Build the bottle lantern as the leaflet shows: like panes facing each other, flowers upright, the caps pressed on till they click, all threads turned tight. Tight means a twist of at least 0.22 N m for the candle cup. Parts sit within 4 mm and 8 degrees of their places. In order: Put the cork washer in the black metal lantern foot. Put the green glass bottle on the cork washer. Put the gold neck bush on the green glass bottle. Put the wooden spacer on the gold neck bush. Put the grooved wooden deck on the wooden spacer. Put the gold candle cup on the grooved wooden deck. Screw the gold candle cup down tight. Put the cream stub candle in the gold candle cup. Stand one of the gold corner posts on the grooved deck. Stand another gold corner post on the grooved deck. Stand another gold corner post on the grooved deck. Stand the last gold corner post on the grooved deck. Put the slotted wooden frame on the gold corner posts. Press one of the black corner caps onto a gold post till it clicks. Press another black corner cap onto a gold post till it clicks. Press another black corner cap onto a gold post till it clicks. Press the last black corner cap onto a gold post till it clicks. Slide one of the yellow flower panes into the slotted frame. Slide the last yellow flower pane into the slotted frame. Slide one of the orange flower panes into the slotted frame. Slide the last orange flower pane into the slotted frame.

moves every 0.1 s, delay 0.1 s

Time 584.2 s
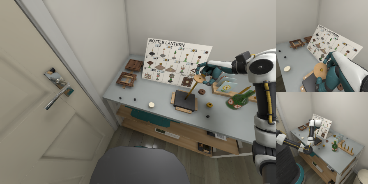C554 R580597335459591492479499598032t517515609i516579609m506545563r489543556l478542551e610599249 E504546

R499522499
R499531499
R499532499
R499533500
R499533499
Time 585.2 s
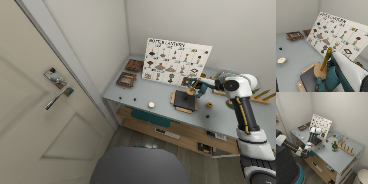C554 R580625335459591492479499598032t517515609i516579609m506545563r489543556l478542551e605610241 E504546

R499533499
R499532499
R499531500
R499527499
R499521499
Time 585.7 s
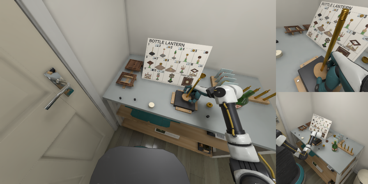C554 R580642335458590491479500598032t517515609i516579609m506545563r489543556l478542551e598616238 E504546

R499510499
R499503499
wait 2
Rt499505499i500496499
Rt499500500i500499500
Rt500498503i500502504
Rt500496506i500504507
Rt499494510i499507511m500499503r500499502l500499501
Rt497494508i499508509m500499506r500499504l501498505
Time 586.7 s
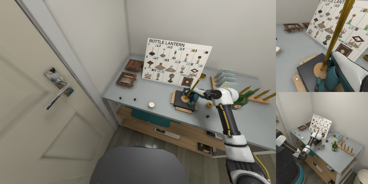C554 R580646335458591492479499598034t517513610i516580611m506545563r489543556l478542551e596618238 E504546

Rt496493506i499509507m500498507l500499503
Rt495493503i499511504m500500506r500499506l501499505
R501504499t495491501i499512502m500500505l501499504
R507499500t495490500i499514501r500499504
R515491502t495490499i499514500
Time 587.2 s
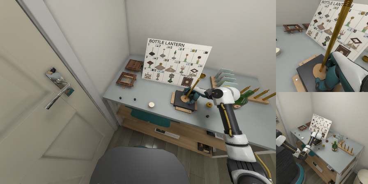C554 R581644336459591493479498598033t516514619i515580621m506543571r490541562l478540556e597618239 E504546

R523483505i499512499m500500501r500500502l500500501
R523477505t500499499i500500498
R521477504t502502500i500494498
R515481502t503503500i500493498
R509488501
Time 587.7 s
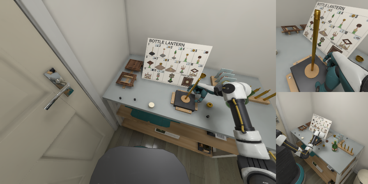C554 R590638337458591492479500598047t513505618i515591620m506544574r490541566l478539559e603611240 E504546

R503494500i500498500
hold
hold
R513491497500504502500t500499503i500503505
R527482496501507505500t500488506i500514506
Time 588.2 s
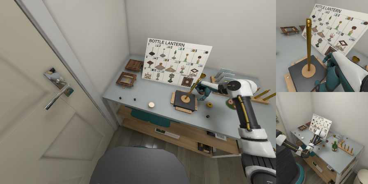C554 R592635338458591492479500598043t515507618i515586619m506544574r490541566l478539559e605609241 E504546

R542473494502511507500t496485505
R547469493503513509500t499488502i501510500
R552467492503515509500t502494500
R552468491503516510500t503498500
R553470490502516510500
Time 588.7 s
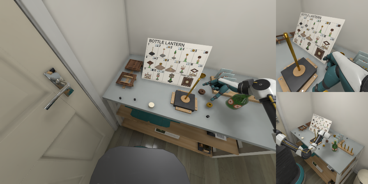C554 R611624336448585502497495600066t514491624i515603625m506544574r490541566l478539559e619592233 E504546

R554472488502516509500
R555474486502516509500
R555478485503517510500
R552484484504518510500
R550491483504518510500
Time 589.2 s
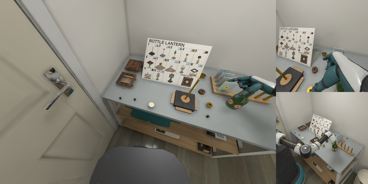C554 R637611332438575521525493597068t515491624i515603625m506544574r490541566l478539559e628570225 E504546

R546500482504517511500
R542510481505517512500
R537522479505517512500
R533532477505517512500
R527542476505516512500
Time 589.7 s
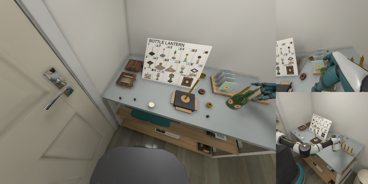C554 R659613325435561545553494585068t515491624i515603625m506544574r490541566l478539559e629565223 E504546

R522546477506516512500
R516544480505514511500
R510538484505512509500
R504523490503507505500
R500509495
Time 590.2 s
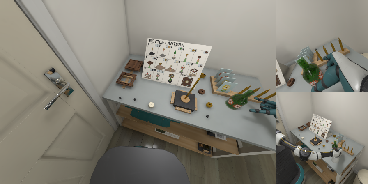C554 R671633317438544565572500569068t515491624i515603625m506544574r490541566l478539559e625581224 E504546

R499499498500501500500
hold
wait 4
R497496499
R497495498
R497496498
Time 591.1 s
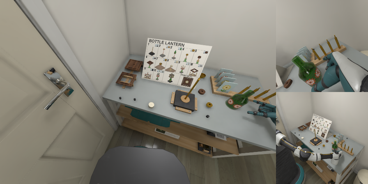C554 R672636316439542567575500567068t515491624i515603625m506544574r490541566l478539559e624583224 E504546

hold
hold
hold
Rm500500501
R498497499t500499500i501501500m500501512r500498505l501499501
Rt500498500i504502500m499510532r500499523l502497513
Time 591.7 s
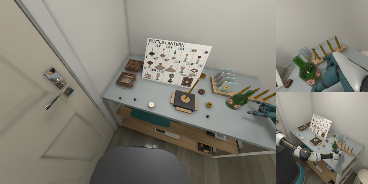C554 R671636316439542567574500567068t515491624i515603625m506543575r490540566l478539559e624582224 E504546

Rt500498499i505502500m498539546r498525549l499509538
Rt500498499m498559536r497560549l493541547
Rm499544517r498560529l491562529
Ri501501500m500524502r500542505l495553504
Rm500511499r500517498l499528493
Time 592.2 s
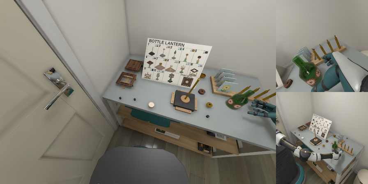C554 R671636316439542567574500567096t515488623i520605624m504596626r487589624l473575610e624582224 E504546

Rm500507500l501510495
Rm500504500r500503499l500504498
hold
hold
hold
hold
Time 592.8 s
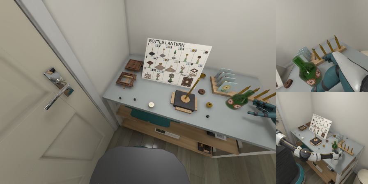C554 R671636316439542567574500567096t515488623i521605625m504606625r487607621l472603603e624582224 E504546

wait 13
R490500506t500503501i500498500m500497500r500497500l500499501
R483502515
R477505522t500502501
R476505524i500503499
R477505523
R480504520
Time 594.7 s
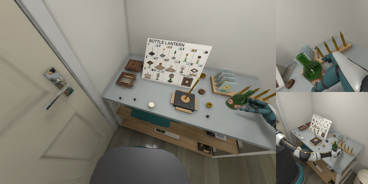C554 R665638323439542567574500567096t515490624i521599626m504604625r487604621l472602603e623585224 E504546

R486502513
R492501506
R497498501
hold
hold
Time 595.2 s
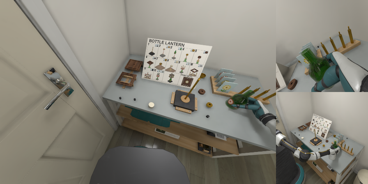C554 R659640329439542567575500567096t515490624i521600626m504604625r487604621l472602603e622589225 E504546

hold
hold
hold
R499498499
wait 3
Rt500506501i500499500m500495500r500494500l500498501
hold
Rt500505500i500500499m500495500r500494500
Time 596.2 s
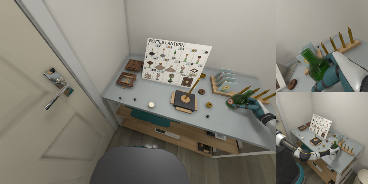C554 R659640329439542567574500567090t515494625i521598627m504601625r487601621l472601604e622589225 E504546

Rt500503499i500506498m500495500r500494500
Rt500503500i500508498m500495500r500494500
Rt500505500m500495500r500494500l500503498
Rt500506500m500495500r500494500
Rm500495500r500494500l500504498
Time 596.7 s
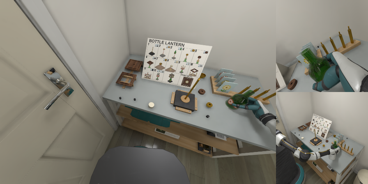C554 R659640329439542567574500567082t515501625i521602625m504593625r488591621l472602604e622589225 E504546

Rt500504500m500495500r500494500l500502499
Rt500499500m500495500r500499500
Rt500502500m500499500r500503500
Rt500519500i500492502m500497500r500504500
Rt502537496i500483504m500493499l500499501
Rt503545491i500478503m500488498r500500501l500498501
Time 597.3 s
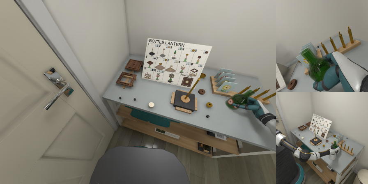C554 R659640329439542567574500567076t515504624i521601626m504589625r487590621l472604602e622589225 E504546

R498490499m500485498r500496500
R495478500500499499500i500481502m500483498r500494500
R487463503500495499500t503543490
R474454508500489500500
R464451511500484500500i500483502r500498500
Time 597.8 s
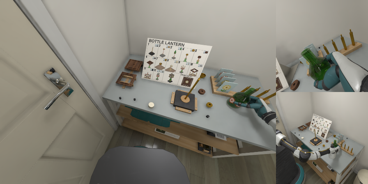C554 R657634329438543566573500568070t515506624i520595627m504589625r487590621l472602603e624583222 E504546

R459451513501482500500
R460451513501482500500
R459450513500482500500
R459450513500482500500
R459451513500482500500
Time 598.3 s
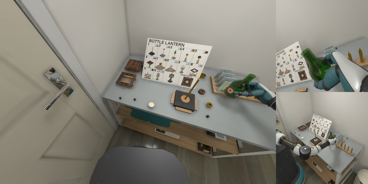C554 R639612335422542547551500586070t514507624i520595627m504589625r487590621l472602603e627571223 E504546

R459452513500482500500
R458453512500482500500t505544490r501497500
R456454511501482500500
R453456510501482500500
R450459507501481500500
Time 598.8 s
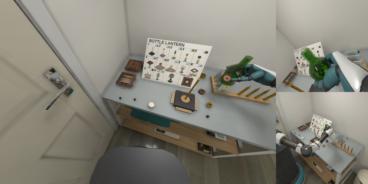C554 R619591340412543521524500597070t515507624i520595627m504589625r488590621l472602603e625576231 E504546

R447463504500481501500
R444469499500481501500
R441478494500482500500
R445489488500484500500
R452499484500487500500
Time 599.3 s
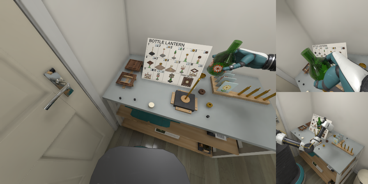C554 R594575340410542494493500600070t515507624i520595627m504589625r488590621l472602603e619584246 E504546

R467505485500491500500t505544490i499484502r500497500
R481504490
hold
R498498499
Rr500498500
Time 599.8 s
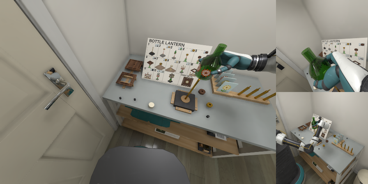C554 R580577335411542481480500598070t516507624i520595627m504589625r487590621l472602603e618588246 E504546

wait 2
R498505498501500502500
R498512498501500503500
R498515498t502544490i501485502
R499510499
R499508499
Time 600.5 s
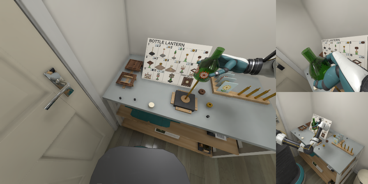C554 R579580335410540482480499598070t516507624i520595627m503589625r487590621l472602603e618589244 E504546

R499507499
R499505499
hold
R499499499
hold
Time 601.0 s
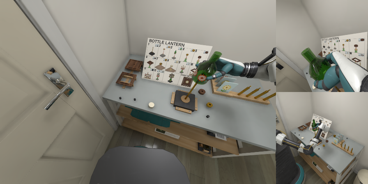C554 R579584335410540482480499598070t515507624i520595627m504589625r487590621l472602603e617590243 E504546

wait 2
R499508499
R499519499
R499528499499500500500
R499529499
R499531499
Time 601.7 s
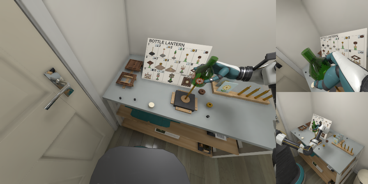C554 R579590335410540482480499598070t515507624i520595627m504589625r487590621l472602603e616593243 E504546

R499532499
R499531499
R499531499
R499531499
R499531499
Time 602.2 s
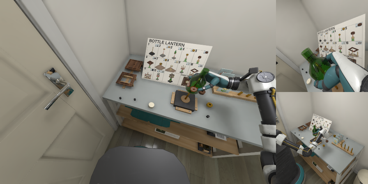C554 R579607335410540481480500598070t515507624i520595627m504589625r487590621l472602603e613600242 E504546

R499531499
R499530499
R499531499
R499530499
R499525499
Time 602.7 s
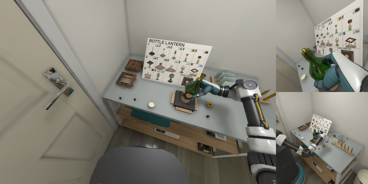C554 R580623335410540481480500598070t515507624i520595627m504589625r487590621l472602603e607606242 E504546

R499518499
R499509499
Rt504544490i500486502r500497501
hold
Rr500495501
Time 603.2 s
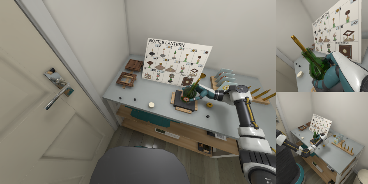C554 R580632335410540481480500598070t516507624i520595627m504589626r487590622l472602603e604609244 E504546

hold
Rt501523498i500493501m500492499r500498500
Rt499500500i500501500m500500501r500501500
Rt500498500i500501500m500502500r500503500
Rt500497500i500501500m500504500r500505500
Rt500487499i500503499m500510499r500510500l500501500
Rt500480497i500506498m500514499r500511500
Rt500487498i501509497m500510499r501509499l500501499
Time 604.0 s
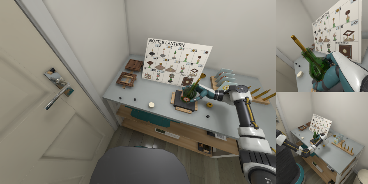C554 R580632335410540481480500598085t516497624i521598627m504597626r487598622l472603603e604609244 E504546

Rt500496500i501510497
Rm500501500l500501499
Ri500504499
hold
Rt500501500i500499500l499502499
R505496500
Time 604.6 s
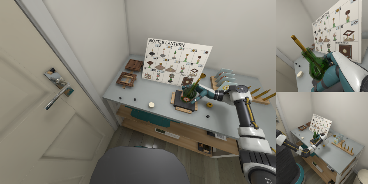C554 R580632335410540481480500598096t516489623i521607624m504605625r488605621l473601604e604609244 E504546

R515493502i500499500
R526489505i500498501l500502499
R533487506
R534486506
R531487505
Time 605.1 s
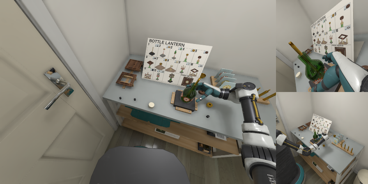C554 R588629337410540482480500598096t515489623i521605625m504605625r488605621l472603603e606605248 E504546

R523490503
R513493501
R505496500
hold
hold
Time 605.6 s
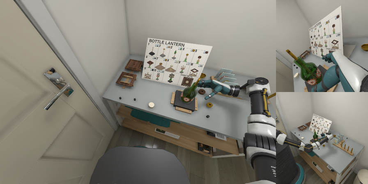C554 R598626339410540481480500598096t515489623i521604625m504605625r488605621l472603603e606599255 E504546

hold
hold
Ri501501500m501500500r500492501l500499501
Rt500499500r500468496l502480506
Ri502502500m502501501r501441473l505449498
Rt500499500r502447449l507439470
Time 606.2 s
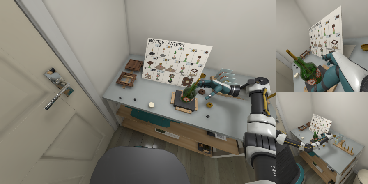C554 R598626339410540481480500598096t515489623i522604625m504605625r488592622l473597606e606599256 E504546

Rm502501500r502471455l505461452
Rr501496475l501489463
Rr501500492l500501483
Rr500501496
R501499497501500498500t500511501i500484501m500488500r500500497l501500497
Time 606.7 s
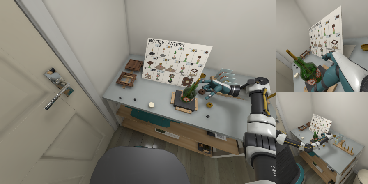C554 R598626339410540481480500598096t515488623i523606624m507606625r490540569l478539562e606599256 E504546

R505500495502500494500
R510503492503500488500t500513501i500487501m500488500l500500499
R514505490503500484500t500512500i500488500m500488500
R516506488503500482500t500512500i500488500m500488500
R516506488504500481500t500512500i500490500m500488500
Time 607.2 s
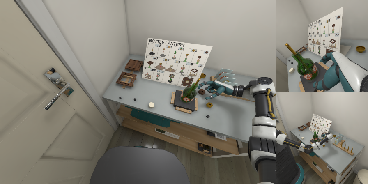C554 R602628337416552483479499598070t515503625i523587626m507591625r490540566l479539560e609599252 E504546

R516506488504500481500t500504500m500495500
R516506488504500481500t500503500m500495500
R516507488503500481500t500503500
R516508488503500481500
R516508488504500481500t500509499i500495499m500495499r500500499l500500499
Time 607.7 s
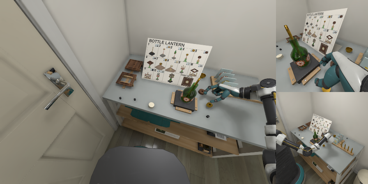C554 R612633331439578487479500598048t515514625i523577626m507578625r490540566l479539560e614597243 E504546

R516507488504500481500t500501500i500499500m500499500l501500500
R514506489504500482500i500501500m500501500
R511505491503500485500l500500501
R508503493502500489500
R505501496501500494500
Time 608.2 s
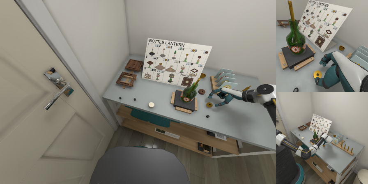C554 R620638327461592492479500598045t515517625i523577625m507577625r490540566l479539559e618594232 E504546

hold
R500499499
hold
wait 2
R496507499
R494516498500500499500
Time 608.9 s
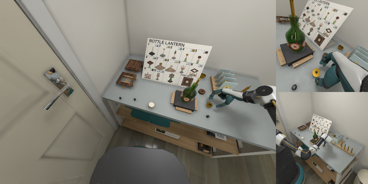C554 R622639327466594493479500598046t515516625i523577625m507578625r490540566l478539560e619593231 E504546

R493523498
R493521498
R495515498
R496507498
R498501499
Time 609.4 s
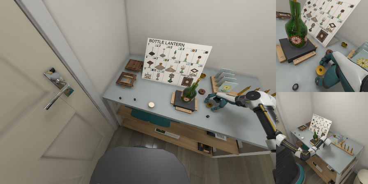C554 R620648326467594493479500598046t515516625i523577625m507578625r490540566l478539560e616598230 E504546

hold
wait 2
Rt500506500i500495500m500495500
hold
Rt500506500i500495500m500495500
Rt500505500i500495500m500495500
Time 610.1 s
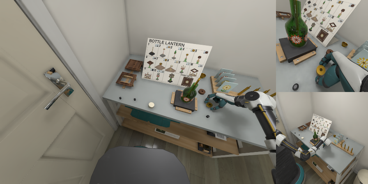C554 R619649326467594493479500598038t515520625i523573625m507574625r490540566l478539560e615599231 E504546

Rt500505500i500495500m500495500
Rt500505500i500495500m500495500
Rt499500500i500497500m500495500
Rt500508498i500496499m500497499l501500499
Rt501517495i499493498m499494497r500500497l501500497
